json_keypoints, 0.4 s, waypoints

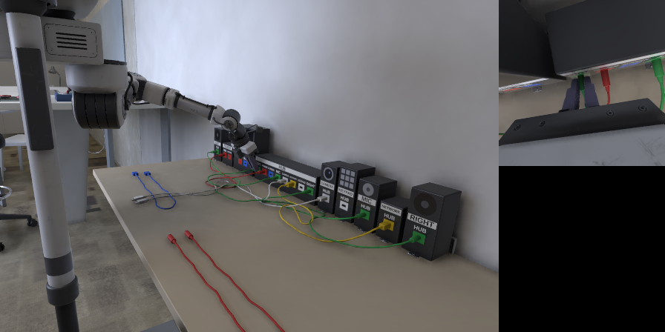R 811 162 55, 52 0 -86, 0 -100 0, 11. Base. Camera 120 -846 380, 53 81 -25, 84 -54 4
{"arm": {"points": [748.9, 162.1, 157.7, 810.7, 177.6, 54.9, 810.8, 147.1, 54.9]}, "base": [0.0, 0.0, 0.000]}

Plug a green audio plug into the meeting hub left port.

{"arm": {"points": [749.0, 161.2, 158.1, 810.7, 184.7, 55.4, 811.2, 139.2, 55.3]}, "base": [-0.5, -0.2, 0.000]}
